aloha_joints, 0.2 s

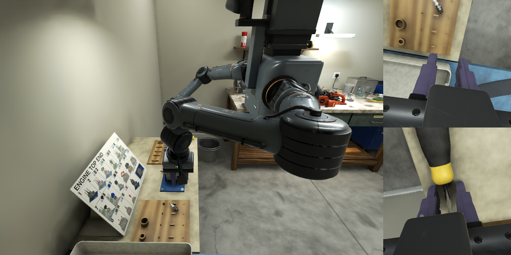R joints 77 47 -124 68 -49 8 -64, 473 -442 13, -6 0 -100, 1 100 0, 26. L joints 113 73 -114 119 -74 15 48, 399 325 304, 0 -26 -97, -100 0 0, 30. Torso joints 721. Base. Camera 354 832 772, 1 -89 -46, -100 -1 0
[1.978, 1.267, -1.992, 2.081, -1.297, 0.270, 0.830, 0.32, 1.344, 0.824, -2.163, 1.192, -0.858, 0.139, -1.110, 0.28, 0.721, 0.000, 0.000, 0.000]

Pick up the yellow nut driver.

[1.978, 1.267, -1.992, 2.081, -1.297, 0.270, 0.829, 0.32, 1.346, 0.825, -2.163, 1.193, -0.859, 0.139, -1.111, 0.00, 0.721, 0.000, 0.000, 0.000]
